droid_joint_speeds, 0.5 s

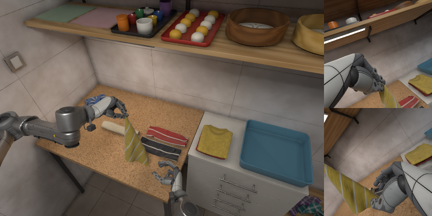R joints 14 57 -45 120 -12 -12 143, 563 -131 990, 17 95 -25, 98 -17 0, 32, tips 15 27 134, 26 75 135, 7 75 135, -11 44 71. L joints 68 54 -57 131 25 -73 90, 642 53 1200, 43 -35 -84, -87 9 -48, 0, tips 17 -43 136, 27 -52 135, 9 -53 136, -11 -47 60. Torso joints 748. Base. Camera 176 -370 1806, 64 33 -69, 41 -91 -5

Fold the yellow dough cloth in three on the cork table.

[0.00, 0.00, 0.00, 0.00, 0.00, 0.00, 0.00, 0.69, 0.000, 0.000, 0.000, 0.000, 0.000, 0.000, 0.000, 0.000, 0.000, 0.000, 0.000, 0.000, 0.00, 0.00, 0.00, 0.00, 0.00, 0.00, 0.00, 1.00, 0.000, 0.000, 0.000, 0.000, 0.000, 0.000, 0.000, 0.000, 0.000, 0.000, 0.000, 0.000, 0.000, 0.000, 0.000, 0.000]
